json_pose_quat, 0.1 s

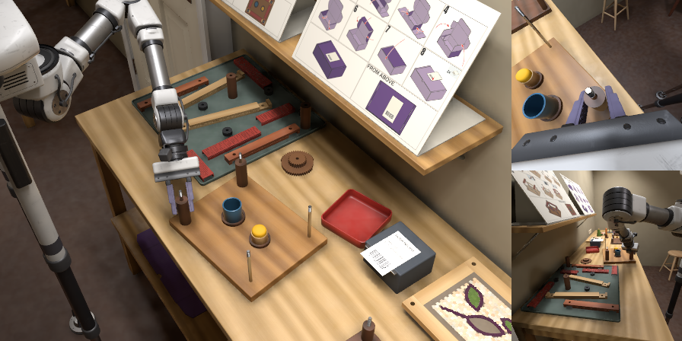R 422 -298 879, -28 -65 -71, -92 39 0, 31. Base. Camera 50 -1278 2018, 37 61 -70, 83 -55 -4
{"arm": {"position": [0.422, -0.298, 0.879], "rotation": [0.320, 0.509, -0.770, 0.211], "gripper": 0.031}, "base": [0.000, 0.000, 0.000]}

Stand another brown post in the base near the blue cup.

{"arm": {"position": [0.422, -0.298, 0.878], "rotation": [0.320, 0.510, -0.770, 0.210], "gripper": 0.045}}
